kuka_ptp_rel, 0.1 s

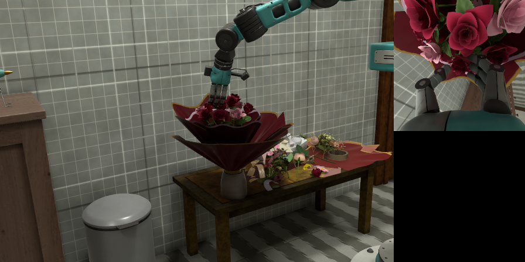R joints -69 86 35 34 43 -114, 399 602 380, 45 2 -90, -82 41 -40, 33, tips 0 -24 121, 19 21 123, 0 24 123, -19 20 123. Camera -714 1235 604, 86 -43 -25, -46 -89 -6

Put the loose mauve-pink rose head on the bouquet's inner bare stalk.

PTP_REL {A1 0.00, A2 -0.30, A3 0.38, A4 -0.04, A5 -0.07, A6 0.06}
GRIP(16.5)
SET_thumb({thumb_x 0.0, thumb_y 9.8, thumb_z -3.9})
SET_index({index_x 0.0, index_y -5.0, index_z -2.0})
SET_middle({middle_x 0.0, middle_y -5.0, middle_z -2.0})
SET_ring({ring_x 0.0, ring_y -5.9, ring_z -1.9})
